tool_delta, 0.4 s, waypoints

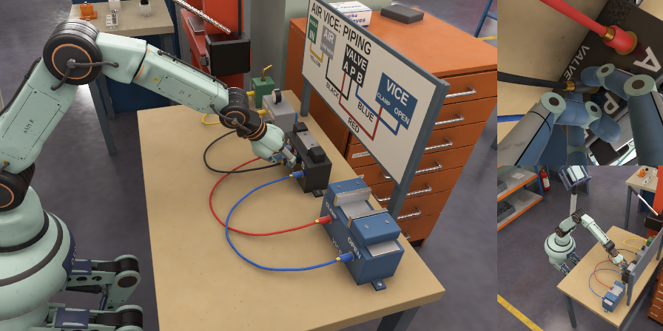R 113 656 795, 57 80 18, 76 -60 24, 20, tips 0 28 101, 14 2 144, -12 0 142. Base. Camera 711, 0 64 76, 100 -1 0

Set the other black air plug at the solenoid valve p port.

R500503503501500500486i487499494m511502496 B500499500
